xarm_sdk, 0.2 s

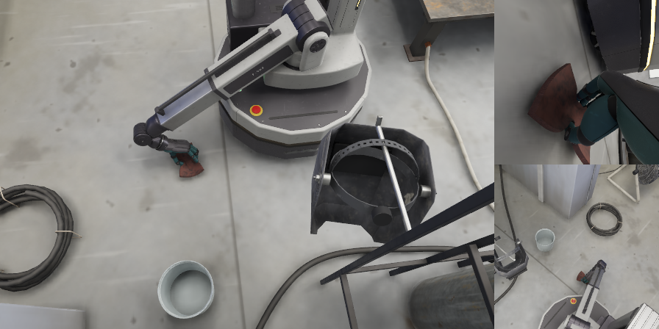R 254 -461 16, 47 17 -87, -33 94 1, 40, tips 13 25 120, 20 80 124, 4 81 122, -12 83 119, -27 84 106. Camera 900 -301 1433, -39 6 -92, 12 99 1
arm.set_servo_cartesian([254.0, -461.5, 16.0, 179.6, 29.8, -160.9])
arm.set_gripper_position(369)
arm.move_thumb(13.5, 25.4, 120.1)
arm.move_index(19.9, 80.2, 123.6)
arm.move_middle(4.2, 81.4, 122.2)
arm.move_ring(-12.3, 83.5, 119.3)
arm.move_little(-27.3, 84.5, 105.7)

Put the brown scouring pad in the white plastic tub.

arm.set_servo_cartesian([254.4, -461.6, 15.4, 179.8, 29.7, -160.8])
arm.set_gripper_position(51)
arm.move_thumb(17.3, 46.9, 112.6)
arm.move_index(19.9, 62.2, 121.6)
arm.move_middle(4.2, 71.4, 121.2)
arm.move_ring(-12.3, 78.5, 119.3)
arm.move_little(-27.3, 80.5, 106.7)
